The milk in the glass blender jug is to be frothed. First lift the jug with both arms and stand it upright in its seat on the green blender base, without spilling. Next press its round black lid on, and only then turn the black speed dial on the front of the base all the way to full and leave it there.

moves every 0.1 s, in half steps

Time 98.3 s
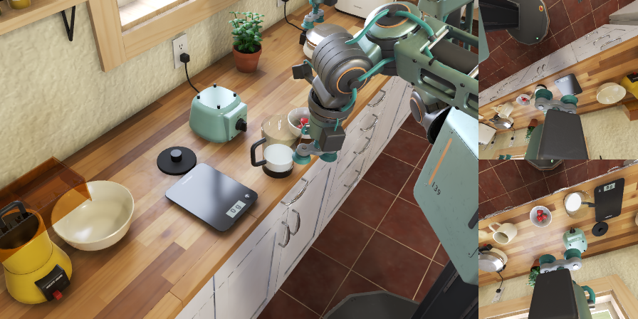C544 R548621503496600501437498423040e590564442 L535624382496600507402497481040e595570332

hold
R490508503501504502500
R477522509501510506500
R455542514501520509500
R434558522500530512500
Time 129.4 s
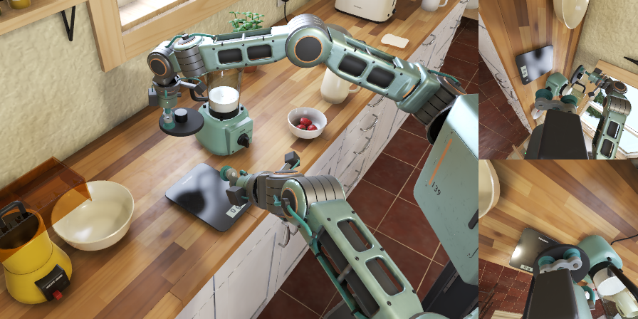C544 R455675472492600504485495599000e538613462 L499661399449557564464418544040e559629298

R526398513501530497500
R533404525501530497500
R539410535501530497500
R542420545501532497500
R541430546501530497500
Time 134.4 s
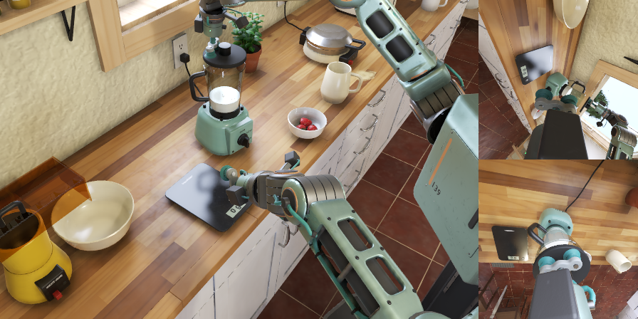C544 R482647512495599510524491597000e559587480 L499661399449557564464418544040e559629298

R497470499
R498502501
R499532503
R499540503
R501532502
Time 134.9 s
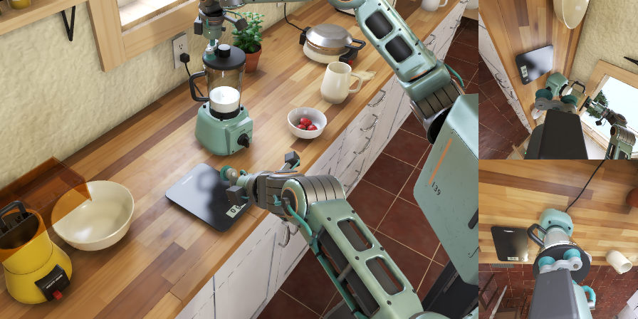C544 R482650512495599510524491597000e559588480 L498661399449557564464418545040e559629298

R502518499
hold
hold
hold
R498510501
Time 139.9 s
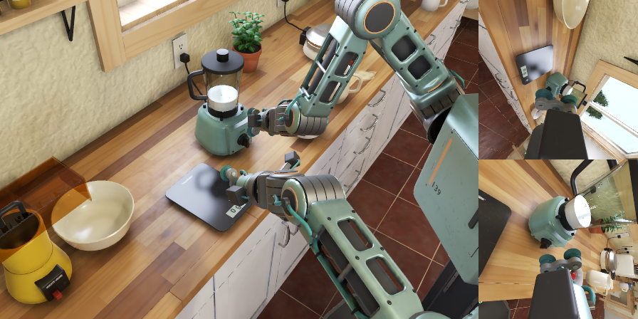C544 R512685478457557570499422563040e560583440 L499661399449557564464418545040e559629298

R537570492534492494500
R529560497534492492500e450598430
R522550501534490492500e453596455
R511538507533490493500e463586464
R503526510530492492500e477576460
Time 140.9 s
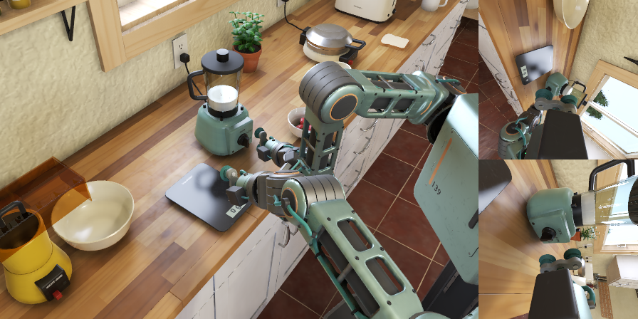C544 R517701479452531582484405527040e545616418 L499661399449557564464418544040e559629298

hold
R496502500
R478516501
R458532504
R441546506
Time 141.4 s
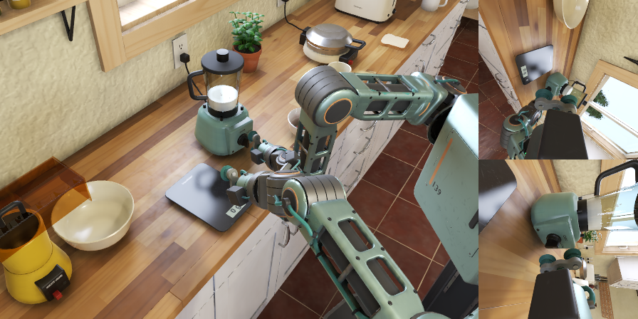C544 R511705479452531582484405527040e543619419 L499661399449557564464418544040e559629298

R433550509
R440538516
R451522526
R456508551
R460504570
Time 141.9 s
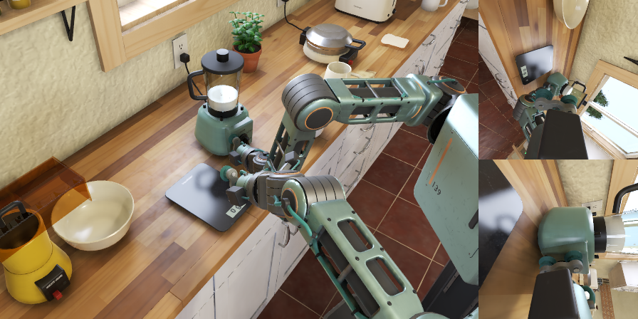C544 R497713488452531582484405527040e538628426 L499661399449557564464418544040e559629298

R468498572
R477498571500500500500
R478502573
R479502572
R484502553
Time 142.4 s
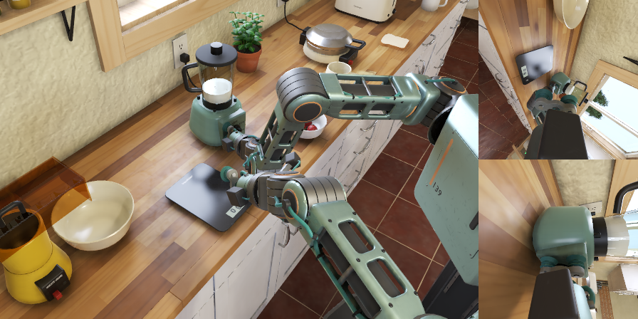C544 R492712502452529583485404525040e535630436 L499661398449557564464418544040e559629298

R497500527
R516496495
R538490473
R556480465
R566466466
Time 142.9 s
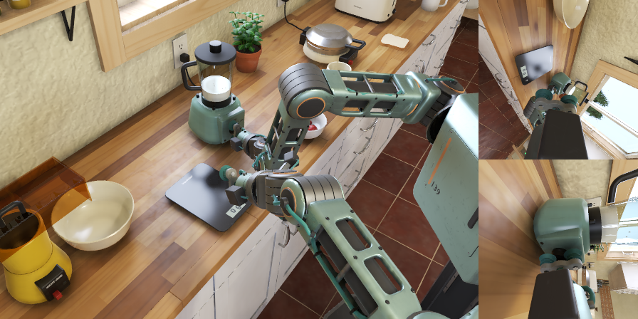C544 R500709498452531582484405527040e536627433 L498661399449557564464418545040e559629298

R566456471e521454476
R563454473e522454478
R551464480
R538474485
R521486492
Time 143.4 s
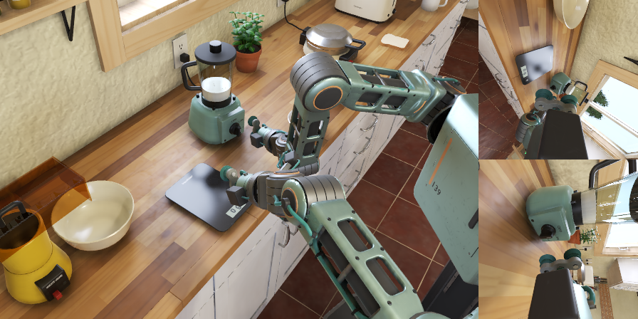C544 R513700492452531582484405527040e541617427 L499661399449557564464418544040e559629298

hold
hold
hold
R479504503500496500500
R456510507500490500500
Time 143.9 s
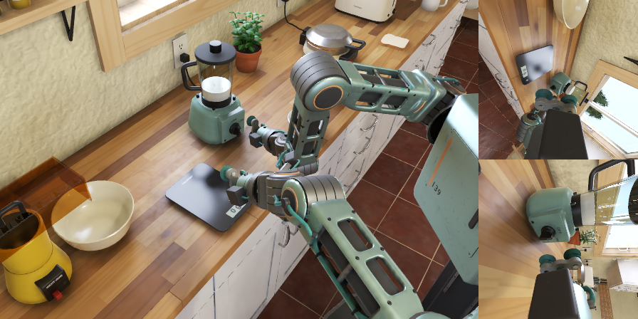C544 R510701492450531581484405526040e541617427 L499661399449557564464418544040e559629298

R440514512500486500500
R433514516500484500500
R442510520500486500500
R457506525500488500500
R473502525
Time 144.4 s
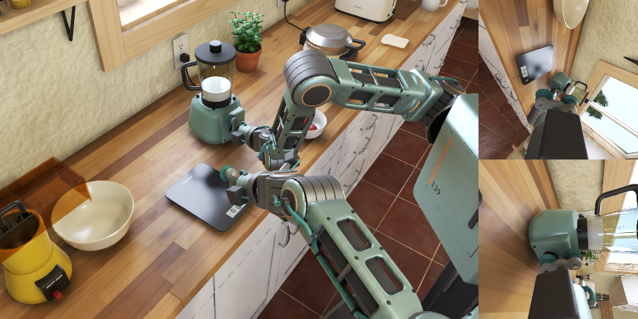C544 R496703498442531575481405524040e538619434 L498661399449557564464418544040e559629298

R484500523
R499498522
R513498518
R517494513
R516490512
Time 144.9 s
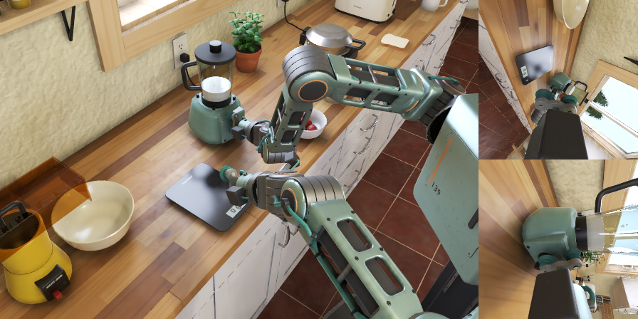C544 R497703502441531575481405524040e537619438 L498661399449557564464418544040e559629298

R514488513
R514492513
R515496514
R516500516
R515504514
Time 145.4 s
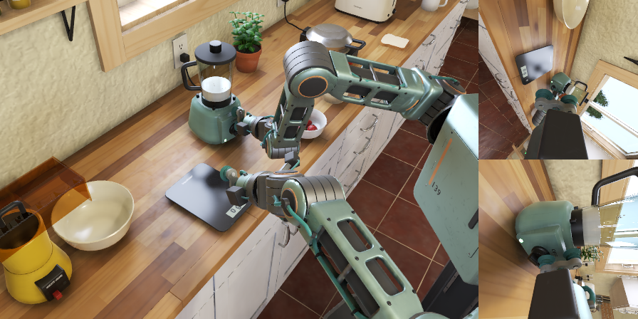C544 R501701506441531575481405524040e537618440 L498661399449557564464418544040e559629298

R514508513
R513512511
R513514511
R509518508
R506518506
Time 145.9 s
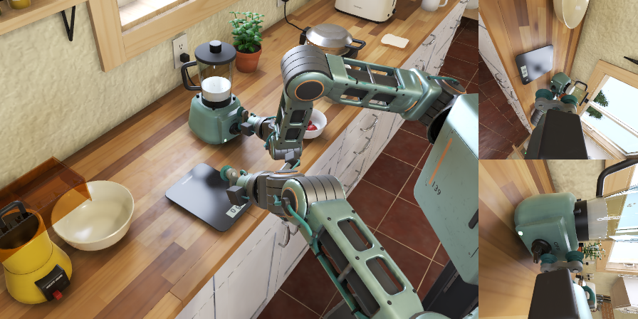C544 R504704508441531575481405524040e536621441 L499661399449557564464418544040e559629298

hold
hold
R503496501
R508486498
R520482486
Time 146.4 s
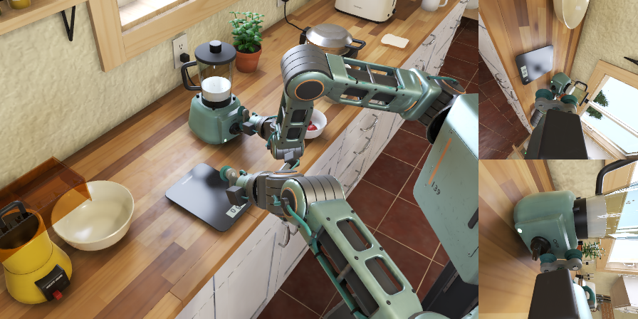C544 R505703508441531575481405524040e536620441 L498661399449558564464418545040e559629298

R534484471500500500500
R540486458496500498500e513478474
R539486447492500493500
R536480442488500491500
R534470434487500489500
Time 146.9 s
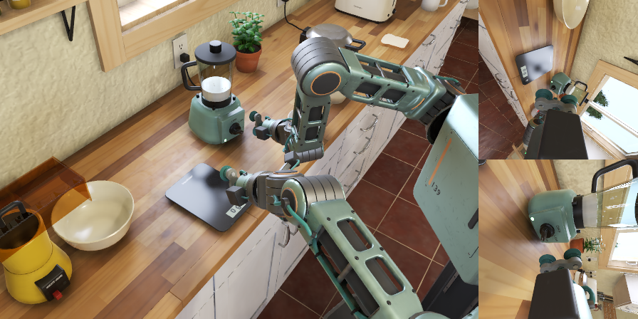C544 R515698495443539572476408531040e541612433 L498661399449557564464418544040e559629298

R532462431486502487500
R527460431487500489500
R522470446489500493500
R515482466492500493500
R507492484
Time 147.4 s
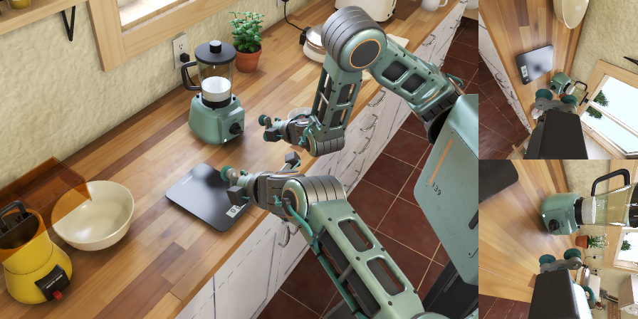C544 R521691481446550568469413539040e553594429 L499661399449557564464418544040e559629298

hold
hold
hold
hold
hold
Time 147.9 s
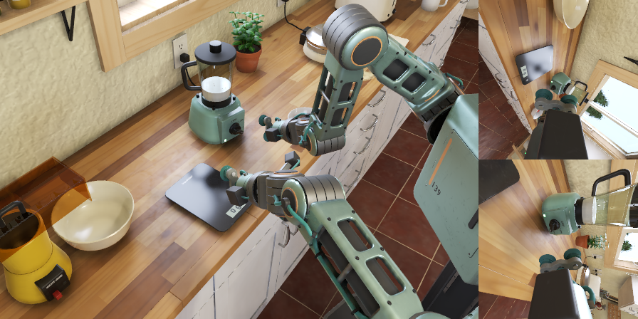C544 R521691481446550568469413539040e554593429 L499661399449557564464418544040e559629298

hold
hold
hold
hold
hold
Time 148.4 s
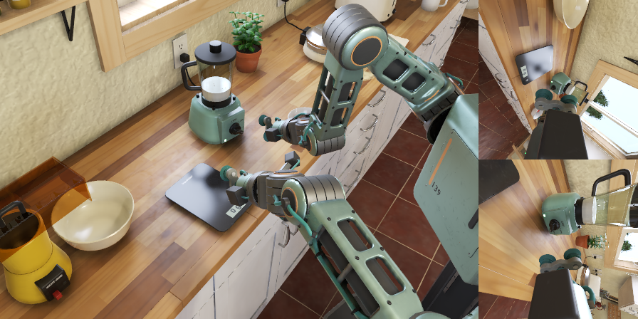C544 R521691481446550568469413539040e554593429 L499661399449557564464418544040e559629298

done
